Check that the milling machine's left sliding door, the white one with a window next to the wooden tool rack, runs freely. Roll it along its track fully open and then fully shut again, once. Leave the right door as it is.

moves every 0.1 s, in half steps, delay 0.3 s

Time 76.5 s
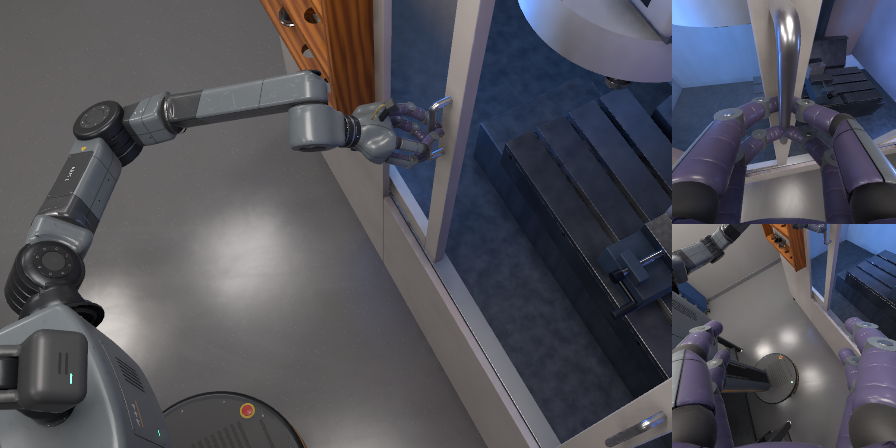C566 R491783271482560578597524504151t522413676i522587676m478587676r478413676e437806167 L526821439583552523527500404000t522508675i522495675m478491674r478511674e370812438

L465498570
L471498559499494496500
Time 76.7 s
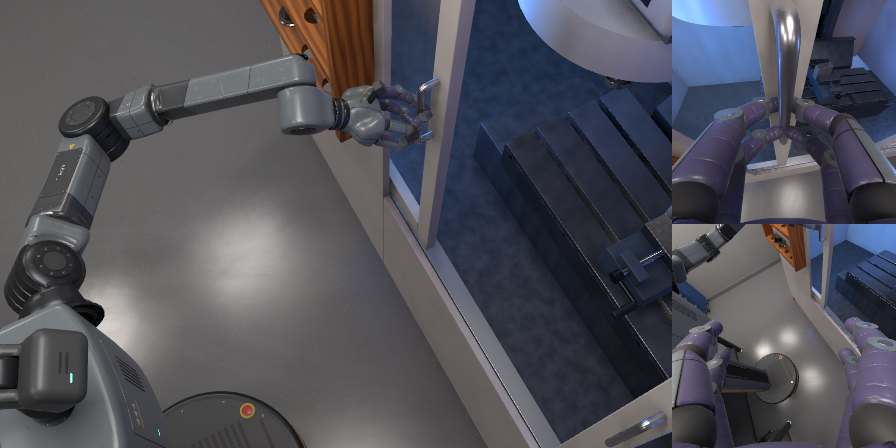C566 R491783271482561578597524504151t522413676i522587676m478587676r478413676e437806167 L521821449582552524528500404000t522508675i522496675m478491674r478511674e364810439

L477498547
L482498536502496496500
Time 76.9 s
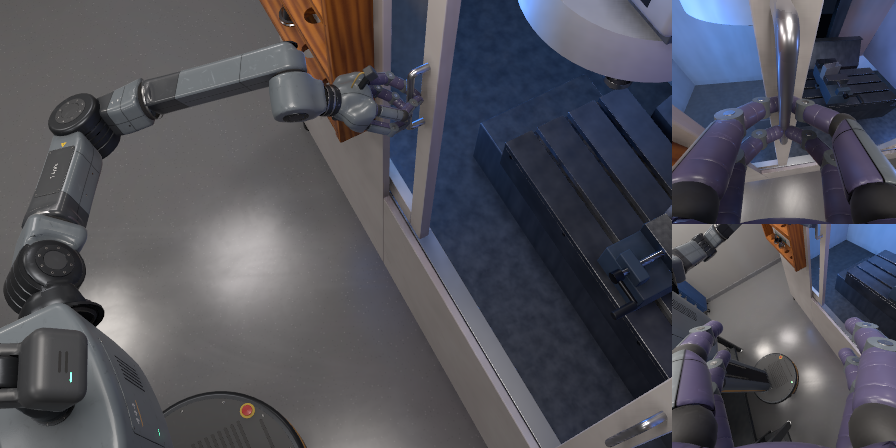C566 R491783271482561578597524504151t522413676i522587676m478587676r478413676e437806167 L517821457582552526530501405000t523507675i522496675m478490674r478511674e360808440

L485498531
L487498527501496494500
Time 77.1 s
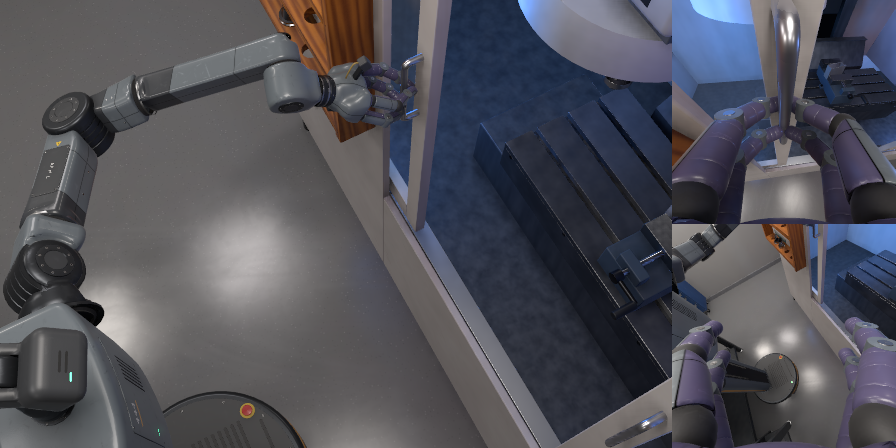C566 R491783271482561578597524504151t522413676i522587676m478587676r478413676e437806167 L515821462581552526531500405000t523508675i522495675m478490674r478511674e357806440

L488498524
L489498523
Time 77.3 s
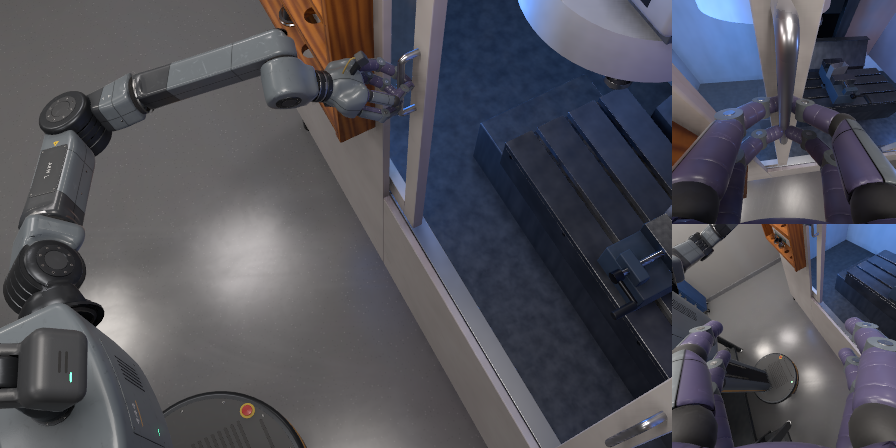C566 R491783271482561578597524504151t522413676i522587676m478587676r478413676e437806167 L514821464581552527531501405000t523507675i522496675m478490674r478511674e356806440

L489498523
L488498524
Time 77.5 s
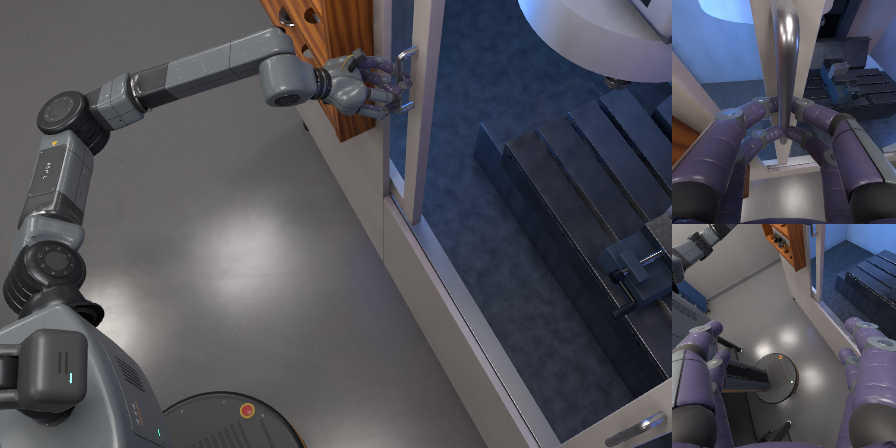C566 R491783271482561578597524504151t522413676i522587676m478587676r478413676e437806167 L513821466581552527532500405000t523507675i522495675m478490674r478511674e355805440

hold
L491498524
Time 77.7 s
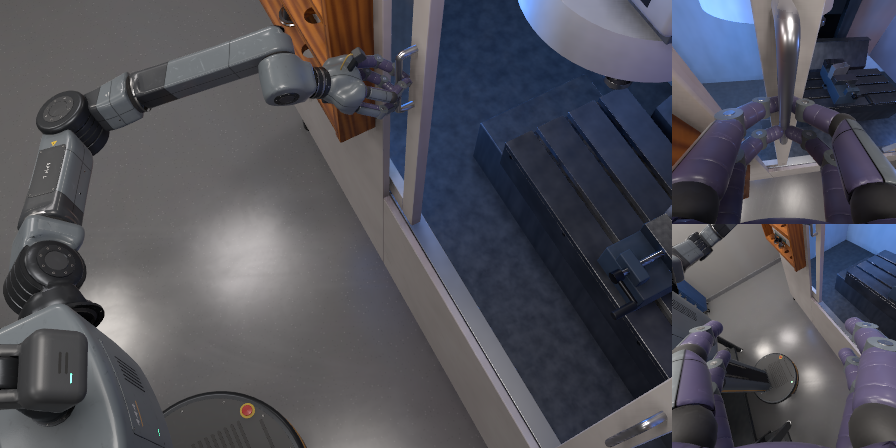C566 R491783271482561578597524504151t522413676i522587676m478587676r478413676e437806167 L513821466581552527532500405000t523508675i522495675m478491674r478511674e355805440

hold
L489498525
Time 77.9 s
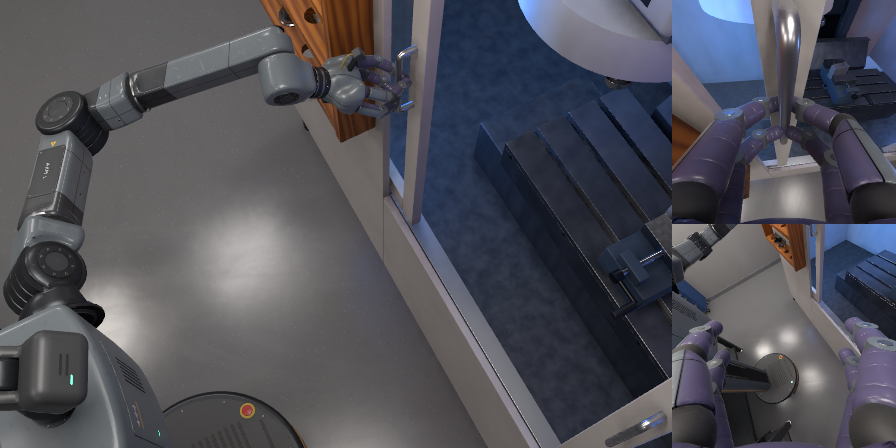C566 R491783271482560578597524504151t522413676i522587676m478587676r478413676e437806167 L513821466581552527531500405000t523508676i522495675m478491674r478511674e355805440

L489498523
L495498511
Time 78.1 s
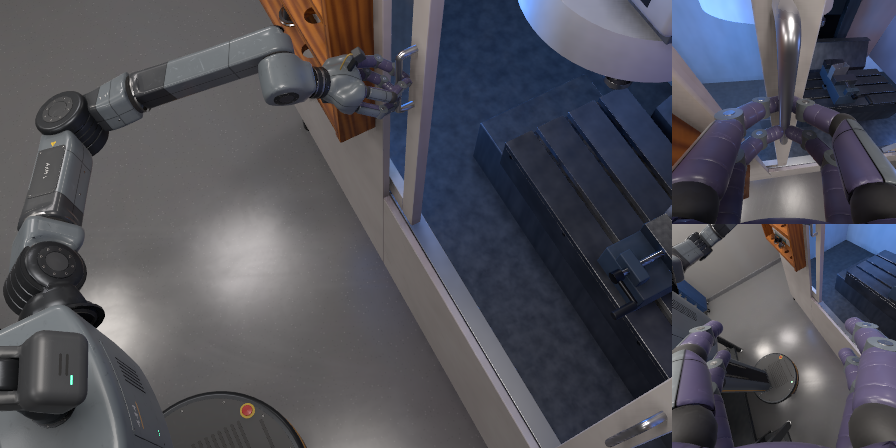C566 R491783271482560578597524504151t522413676i522587676m478587676r478413676e437806167 L513821466581552527531500405000t523508676i522495675m478491674r478511674e355805440

L502498499
L512498479502500496500
L523498453
